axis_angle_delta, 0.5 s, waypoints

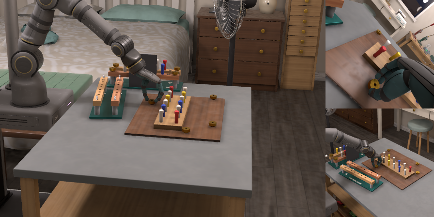R 537 -40 30, -1 0 -100, 100 0 -1, 22, tips 13 22 104, 17 58 105, 4 56 106. Base. Camera 834 -1861 662, -13 93 -34, 99 15 2

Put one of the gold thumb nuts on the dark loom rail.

position: 0.0 0.0 -0.8; gripper: 0.4; thumb: 0.1 0.9 -0.2; index: 0.0 -0.6 -0.1; middle: 0.0 -0.4 -0.1
base: 0.0 0.0 0.0
